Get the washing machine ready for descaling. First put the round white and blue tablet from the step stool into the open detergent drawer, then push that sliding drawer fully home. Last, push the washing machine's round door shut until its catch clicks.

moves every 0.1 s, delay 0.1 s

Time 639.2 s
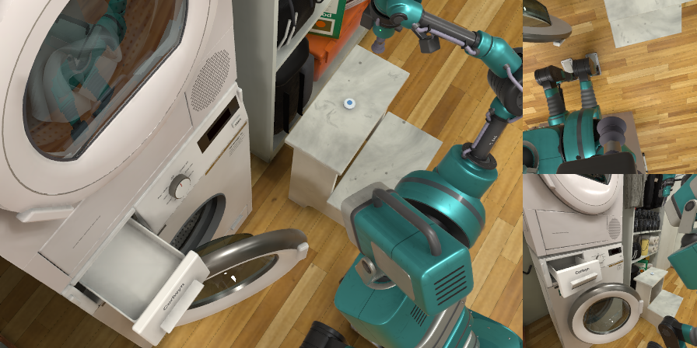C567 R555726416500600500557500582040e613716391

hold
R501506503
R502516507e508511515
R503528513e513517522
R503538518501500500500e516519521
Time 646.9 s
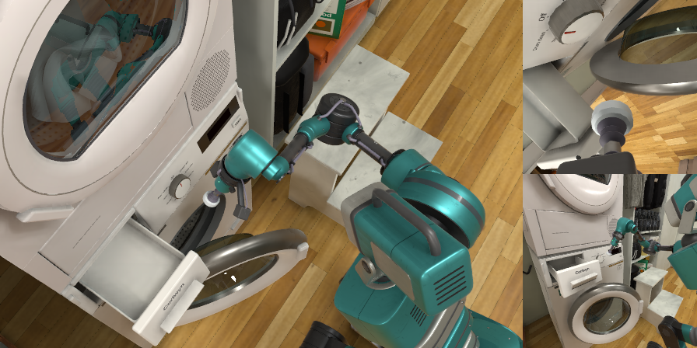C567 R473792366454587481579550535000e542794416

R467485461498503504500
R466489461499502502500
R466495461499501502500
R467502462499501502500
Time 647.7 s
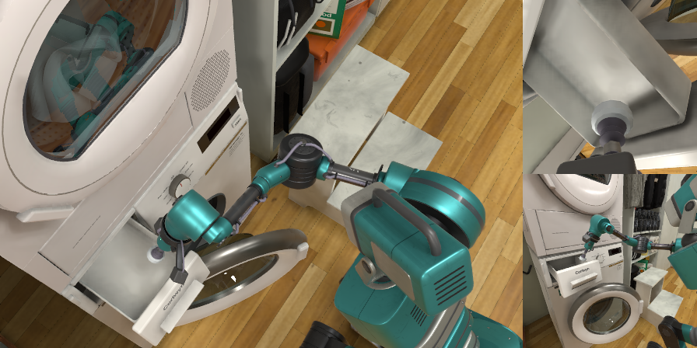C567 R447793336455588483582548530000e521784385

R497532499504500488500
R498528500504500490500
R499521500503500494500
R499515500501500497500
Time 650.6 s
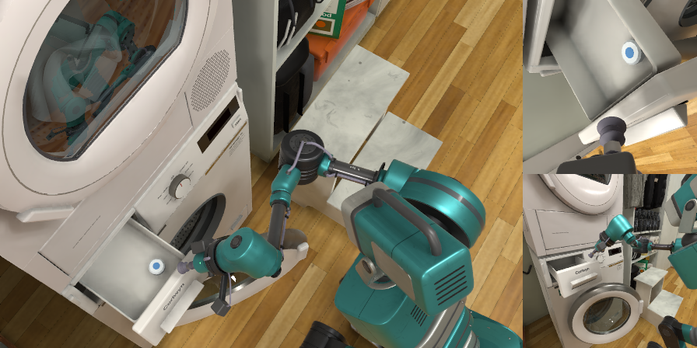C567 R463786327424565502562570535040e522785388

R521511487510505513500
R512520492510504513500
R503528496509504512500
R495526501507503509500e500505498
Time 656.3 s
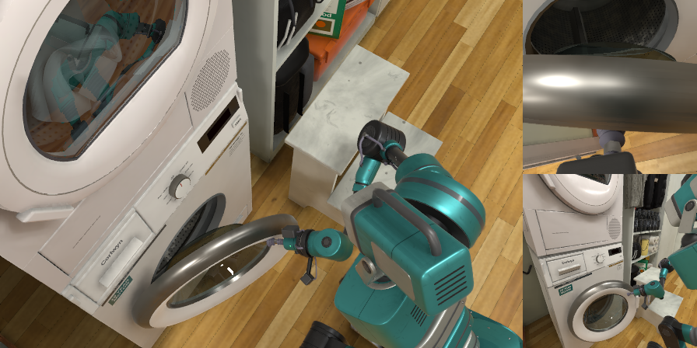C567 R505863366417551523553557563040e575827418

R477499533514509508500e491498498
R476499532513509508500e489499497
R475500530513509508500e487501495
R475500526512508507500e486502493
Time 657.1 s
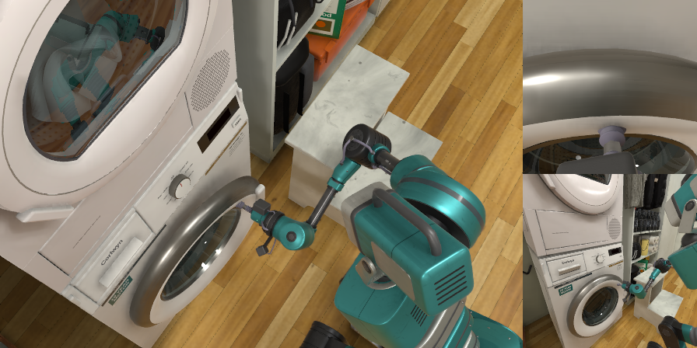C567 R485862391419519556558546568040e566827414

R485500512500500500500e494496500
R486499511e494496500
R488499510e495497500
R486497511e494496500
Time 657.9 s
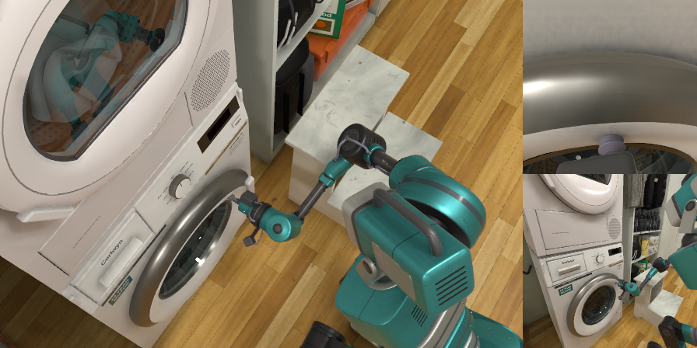C567 R477863397419517556557545569040e562826414

hold
R499495501
R507494495
R518494488
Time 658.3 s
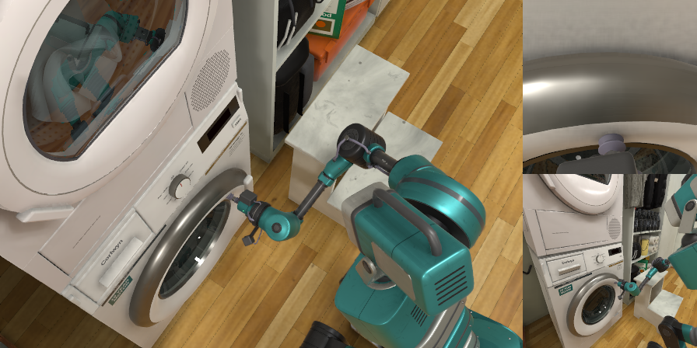C567 R477863397419517556557545569040e562826414

R527494482e510503503
R531490480e511502504
R531486480e512502504
R529483483e511502503
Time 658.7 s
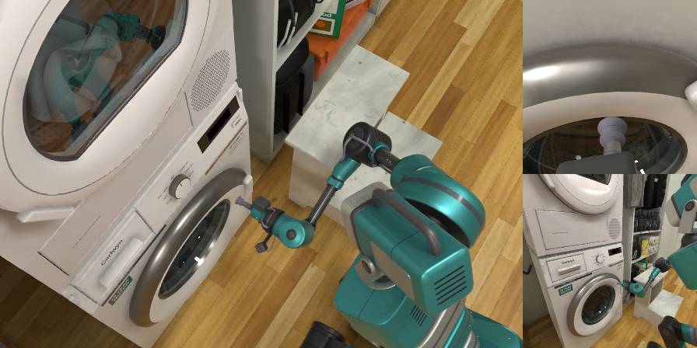C567 R487859391419518556557545568040e567827415

R525483486e509501503
R519486489e506501502
R512490493
R506495497
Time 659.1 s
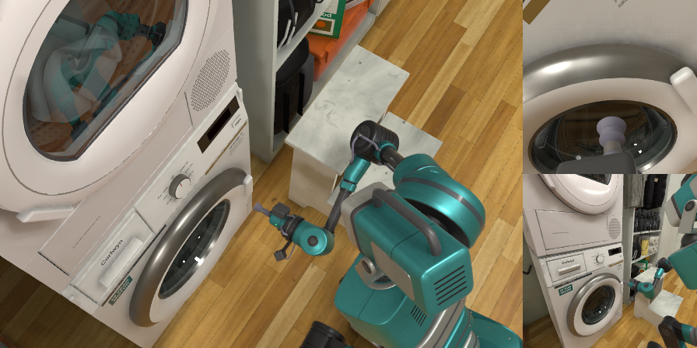C567 R498852384419518556557545568040e571827417

hold
hold
hold
hold
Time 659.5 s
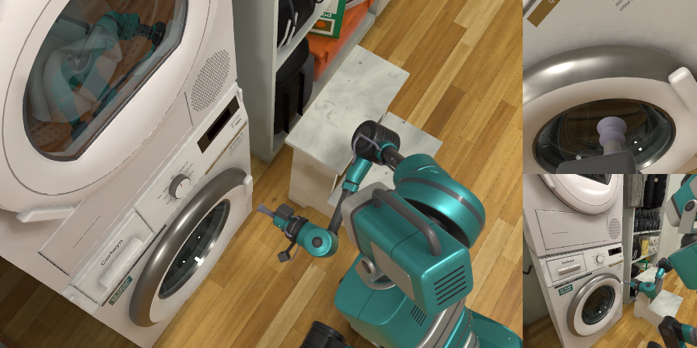C567 R500851383419518556558545568040e572827417

hold
hold
hold
hold
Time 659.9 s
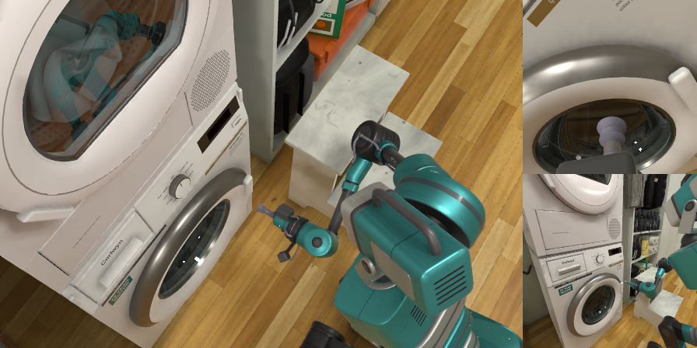C567 R500851383419518556558545568040e572827417

hold
hold
hold
hold
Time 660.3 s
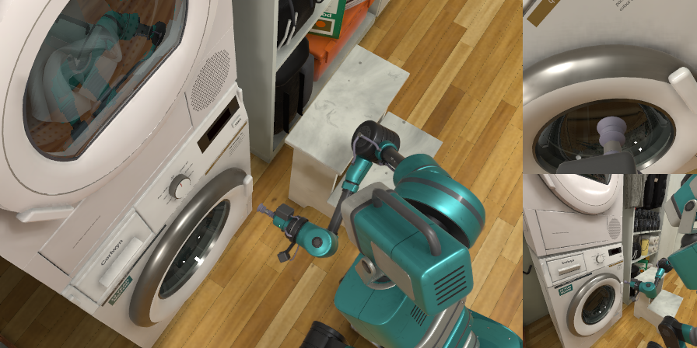C567 R500851383419518556558545568040e572827417

done
